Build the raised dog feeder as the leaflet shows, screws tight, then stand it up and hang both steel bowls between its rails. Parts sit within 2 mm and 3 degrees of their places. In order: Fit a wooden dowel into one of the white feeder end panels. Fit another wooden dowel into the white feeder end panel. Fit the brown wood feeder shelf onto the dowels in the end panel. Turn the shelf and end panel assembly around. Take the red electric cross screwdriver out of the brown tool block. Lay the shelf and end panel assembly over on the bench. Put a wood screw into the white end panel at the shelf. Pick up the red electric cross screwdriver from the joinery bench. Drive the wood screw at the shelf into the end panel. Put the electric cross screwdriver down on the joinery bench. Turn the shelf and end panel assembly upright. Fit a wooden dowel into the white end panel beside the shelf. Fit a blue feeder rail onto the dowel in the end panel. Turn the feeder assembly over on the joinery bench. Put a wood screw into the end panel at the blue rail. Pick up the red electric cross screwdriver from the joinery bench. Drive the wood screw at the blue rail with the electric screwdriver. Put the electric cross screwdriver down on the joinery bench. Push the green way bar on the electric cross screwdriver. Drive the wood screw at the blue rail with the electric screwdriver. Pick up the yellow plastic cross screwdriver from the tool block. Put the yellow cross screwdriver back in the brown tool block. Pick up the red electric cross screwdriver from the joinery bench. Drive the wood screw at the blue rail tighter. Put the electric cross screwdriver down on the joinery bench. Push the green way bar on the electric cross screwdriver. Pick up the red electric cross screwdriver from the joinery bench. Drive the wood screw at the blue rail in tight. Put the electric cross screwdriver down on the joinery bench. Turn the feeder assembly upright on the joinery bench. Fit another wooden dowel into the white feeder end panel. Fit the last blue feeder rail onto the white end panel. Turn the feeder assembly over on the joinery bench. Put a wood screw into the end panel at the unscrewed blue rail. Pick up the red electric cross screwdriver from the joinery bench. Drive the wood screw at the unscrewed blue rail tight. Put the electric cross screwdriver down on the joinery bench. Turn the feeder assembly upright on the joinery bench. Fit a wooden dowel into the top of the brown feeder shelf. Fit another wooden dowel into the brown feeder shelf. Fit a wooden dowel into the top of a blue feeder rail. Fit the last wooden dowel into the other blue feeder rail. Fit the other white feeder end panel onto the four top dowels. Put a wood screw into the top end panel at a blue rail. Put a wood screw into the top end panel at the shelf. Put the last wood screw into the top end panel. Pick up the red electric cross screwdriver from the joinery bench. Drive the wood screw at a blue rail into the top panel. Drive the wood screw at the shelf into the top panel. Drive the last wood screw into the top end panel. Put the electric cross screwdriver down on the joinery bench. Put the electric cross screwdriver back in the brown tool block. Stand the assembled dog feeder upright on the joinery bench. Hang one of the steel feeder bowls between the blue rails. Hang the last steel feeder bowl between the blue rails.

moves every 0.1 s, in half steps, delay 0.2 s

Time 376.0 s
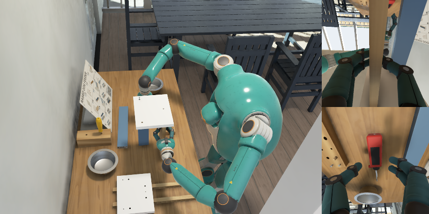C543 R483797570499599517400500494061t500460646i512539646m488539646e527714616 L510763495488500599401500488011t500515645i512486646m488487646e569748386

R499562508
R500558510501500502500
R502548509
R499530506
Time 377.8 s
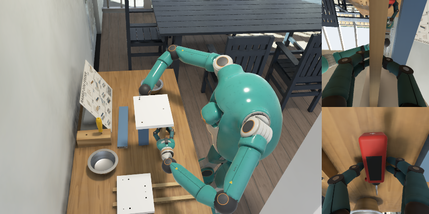C543 R483814572499599517400500493049t500466646i512533646m488532647e526723615 L510763495488500599401500488011t500515645i512486646m488487646e569748386

Rt500506500i500495500m500495500
Rt500501500i500495500m500495500
Ri500499500m500499500
Rt500516495i500490497m500489497
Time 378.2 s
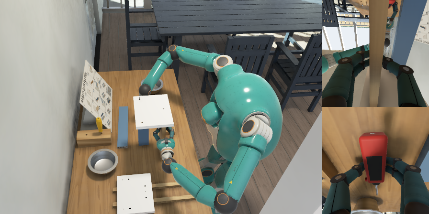C543 R483814572499599517400500493039t500471646i512528646m488528647e526723615 L510763495488500599401500488011t500515645i512486646m488487646e569748386

Rt500532487i500479493m500479493
Rt500541479i500470489m500470488
Ri500471489 Lt500466480i500531482m500530483
Ri500470488m500469488
hold
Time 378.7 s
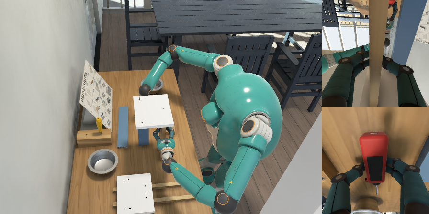C543 R483814572499599517400500493035t500474645i512526646m488526646e526723615 L510763495488500599401500488011t500515645i512486646m488487646e569748386

Ri500469488
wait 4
R500498500
hold
hold
R500480500
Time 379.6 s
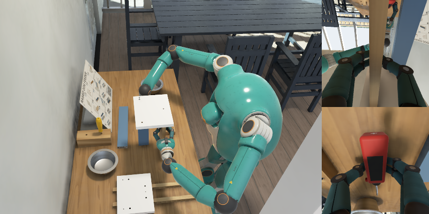C543 R483814572499599517400500493035t500474645i512526646m488526646e526723615 L510763495488500599401500488011t500515645i512486646m488487646e569748386

R500456500
R498426491493502500500
R499400481484506499500
R496390468473510497500e517446523
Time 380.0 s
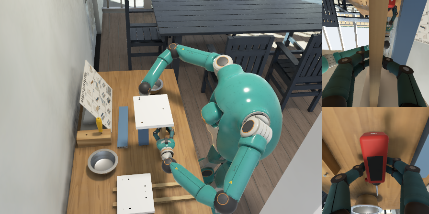C543 R483808572499599517400500493035t500474645i512526646m488526646e526721616 L510763495488500599401500488011t500515645i512486646m488487646e569748386

R495392456466514498500e519452523
R495392449459516498500e522462523
R495392449459516498500
R494390448457514499500
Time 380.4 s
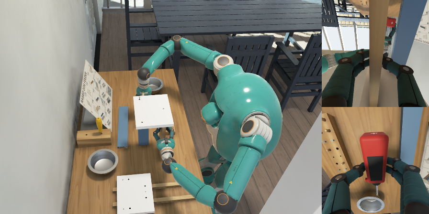C543 R482785564500600495400500501035t500474645i512526646m488526646e530710621 L510763495488500599401500488011t500515645i512486646m488486646e569749386

R495392449458514501500
R494392452459512505500
R494392452460510507500
R496390451462508508500e518478511
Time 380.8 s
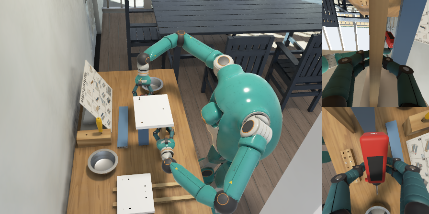C543 R481761552498594465401502512035t500474645i512526646m488526646e535705625 L510763495488500599401500488011t500515645i512486646m488487646e569749386

R496388451462506513500t500537481m500468487e517478510
R496390451463506514500e514482509
R496394451462506513500e510488507
R498390450461504511500e505494504
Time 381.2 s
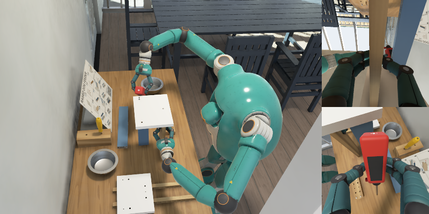C543 R479737541488579440402499517035t500474645i512526646m488526646e539700628 L510763495488500599401500488011t500515645i512486646m488487646e569748386

R499388451460504510500e503494500
R501394450459502508500e499498498
R504394448456500508500e494502495
R504398448456498508500e488508491
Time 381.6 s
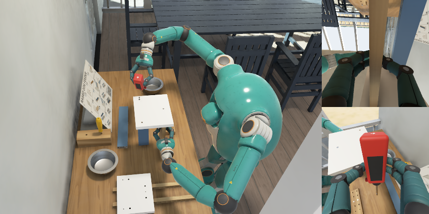C543 R479713529481558421402497521035t500474645i512526646m488526646e540698629 L510763495488500599401500488011t500515645i512486646m488487646e569749386

R504402448458498506500
R502414456464500504500
R504436468472500503500
R503456478481500504500
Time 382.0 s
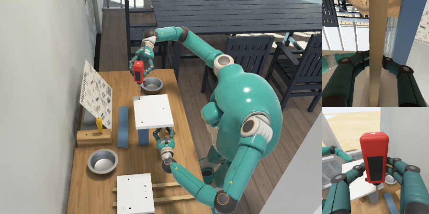C543 R479691518480530407402499521035t500474645i512526646m488526646e538699627 L510763495488500599401500488011t500515645i512486646m488487646e569748386

R502474486490500503500
R502486493494500502500
hold
hold
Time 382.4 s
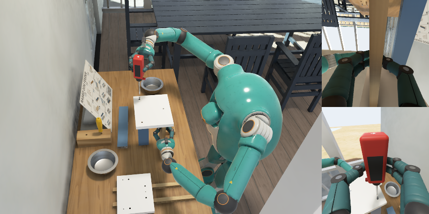C543 R480682513479518404402500521035t500474645i512526646m488526646e535701624 L510763495488500599401500488011t500515645i512486646m488487646e569748386

hold
R500498500
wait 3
R503502500
R501506502
R500510503502500499500
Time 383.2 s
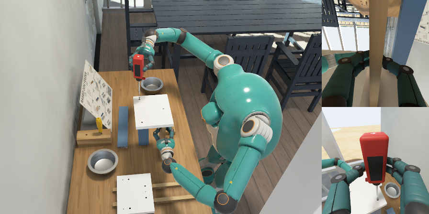C543 R480682513479517404402500521035t500474645i512526646m488526646e535701624 L510763495488500599401500488011t500515645i512486646m488487646e569748386

R500512503
R498512501502500499500
R500510500502500499500
R500508500
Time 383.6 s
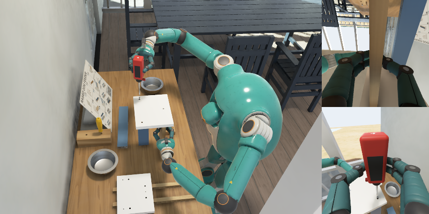C543 R480684514479518404402500521035t500474645i512526646m488526646e535702625 L510763495488500599401500488011t500515645i512486646m488487646e569748386

R502508499
R500506497
R500506497
R499506498
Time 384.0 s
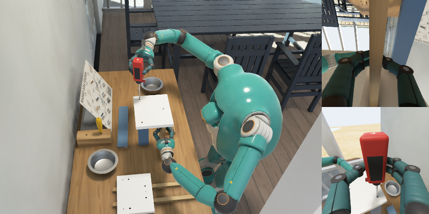C543 R479687514479519404402501521035t500474645i512526646m488526646e535703625 L510763495488500599401500488011t500515645i512486646m488487646e569748386

R502508499
R500512500
R501516502
R501518502
